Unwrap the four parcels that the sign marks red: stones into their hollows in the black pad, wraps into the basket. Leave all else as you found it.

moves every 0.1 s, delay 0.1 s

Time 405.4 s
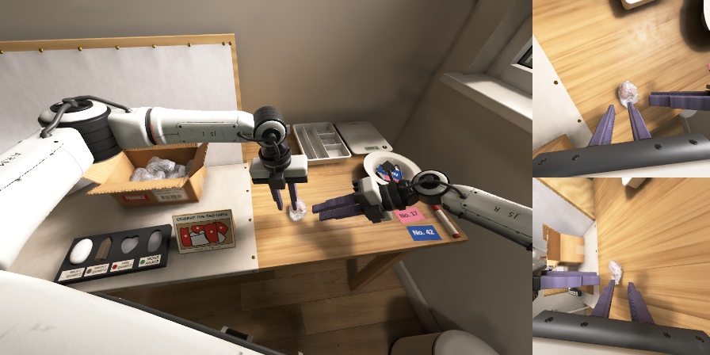C548 R535626327425565514564576489030e617558253 L514621330525597496596475486030e424549315 E515548

R497495501498497493500 L498501508498500493500
R498495501499497493500
R499495501499498494500
R499496502499498495500
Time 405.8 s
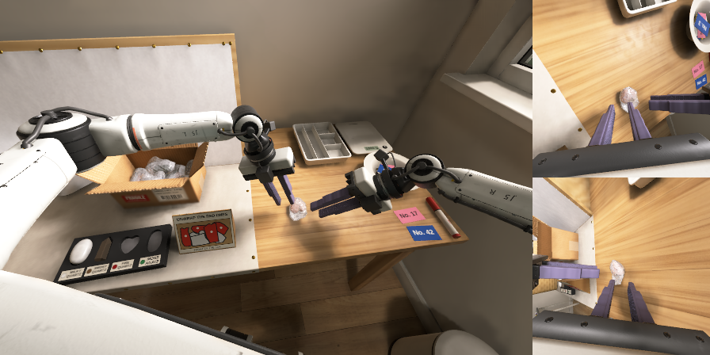C548 R534623327432573510572568490030e615552258 L513621334536593493592463486030e417552313 E515548

R499498501499499496500
hold
R500500500500500500500
hold
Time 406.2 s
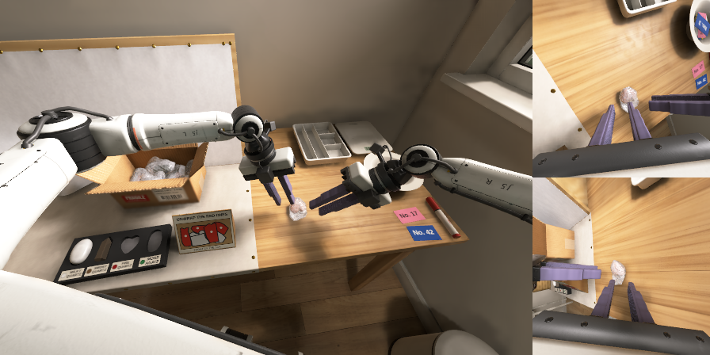C548 R533622328437577508576564490030e614549261 L513621334536593493592463486030e418552313 E515548

L500501500500500499514
L503503501500496498500
L507506502500491497500
L511509502500487497500
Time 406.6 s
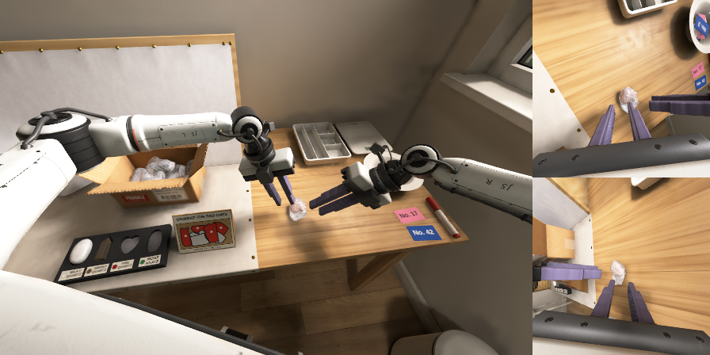C548 R533622328436577508576564490030e614550261 L513622334538592494592462488030e417552313 E515548

L511511502500485496500
L510511501500489497500
L508511501500493498500
L507510501
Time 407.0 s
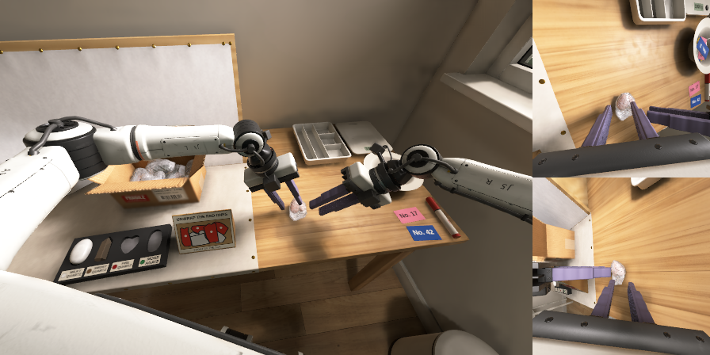C548 R533622328436577508576564490030e614550261 L518626335543590502590457505044e417556312 E515548

L504509501
L502509501
L500511500500500500494
L499512499
